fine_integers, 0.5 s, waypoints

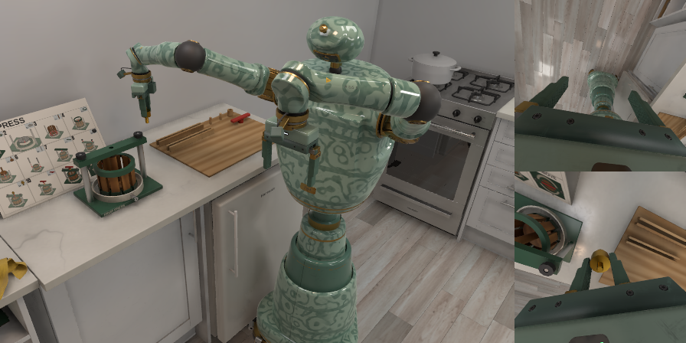R 281 -642 232, 0 0 -100, -85 -52 0, 33. L 505 144 379, 0 0 -100, 0 -100 0, 110. Base. Camera 1223 599 894, -68 -52 -52, -61 79 2
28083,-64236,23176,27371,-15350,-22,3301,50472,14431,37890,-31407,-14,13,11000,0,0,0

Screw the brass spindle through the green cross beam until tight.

46499,-58828,26439,30695,-6795,41,2307,50450,14454,37895,-31418,-14,7,11000,-2,-1,0
